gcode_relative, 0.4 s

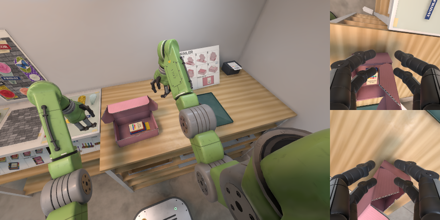R 641 -183 1039, 17 10 -98, -81 -56 -20, 32, tips 18 -24 147, 18 24 147, -18 24 147, -18 -24 147. L 582 205 1006, 23 -13 -96, 97 10 22, 31, tips 18 24 147, 18 -24 147, -18 -24 147, -18 24 147. Base. Head -19 50. Camera 107 -25 1537, 61 -21 -77, -32 -95 0

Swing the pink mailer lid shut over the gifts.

T1 G91 G1 X3.2 Y-1.7 Z-7.8 A-0.2 B-0.1 C0.8 S31.4
T2 G91 G1 X49.3 Y-8.3 Z15.9 A5.9 B1.3 C-24.4 S31.6
